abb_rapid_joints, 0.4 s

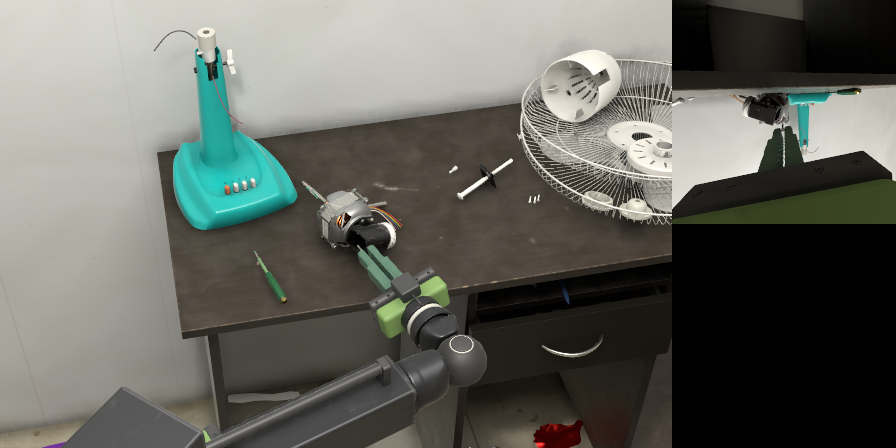R joints 116 238 87 -89 80, -61 -797 71, 88 -46 -6, 45 88 -18, 6. Torso joints 337. Camera -718 263 1314, 41 -60 -68, -83 -55 -1
MoveAbsJ [116.4,238.1,86.5,-88.8,79.6], vmax, fine, tool0;
g_MoveTo 5.8;
Set_torso [336.8];

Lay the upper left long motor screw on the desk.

MoveAbsJ [113.4,162.8,77.4,-80.9,91.6], vmax, fine, tool0;
g_MoveTo 0.0;
